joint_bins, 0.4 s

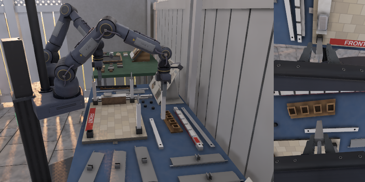R joints 28 37 -10 68 -11 64 -7, 481 -534 991, 1 0 -100, -42 -91 0, 21. L joints -40 39 9 110 -26 50 41, 317 -60 995, 0 0 -100, -46 -89 0, 35. Torso joints 576. Base. Camera -249 -1385 1428, 51 78 -35, 83 -55 -2

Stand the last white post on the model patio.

128 68 119 222 118 92 128 0 161 160 113 105 114 108 96 82 128 128 128 128
